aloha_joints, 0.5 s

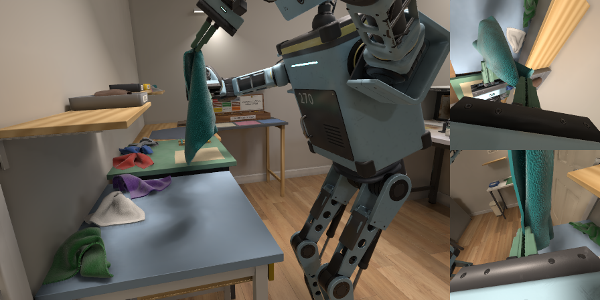R joints 93 36 -71 105 -65 44 -39, 469 27 1102, -2 92 -39, 100 3 0, 3. L joints 136 41 -81 115 85 -77 -11, 496 99 1257, 62 -30 -72, 78 11 62, 2. Torso joints 459. Base. Camera 570 818 1162, -18 -95 -25, -98 19 -5
[2.375, 0.712, -1.421, 2.007, 1.481, -1.344, -0.192, 0.02, 1.626, 0.632, -1.232, 1.835, -1.136, 0.761, -0.672, 0.03, 0.459, 0.000, 0.000, 0.000]

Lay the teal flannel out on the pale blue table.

[2.380, 0.682, -1.428, 1.973, 1.564, -1.413, -0.217, 0.00, 1.800, 0.695, -1.305, 1.908, -1.250, 0.883, -0.488, 0.05, 0.459, 0.000, 0.000, 0.000]
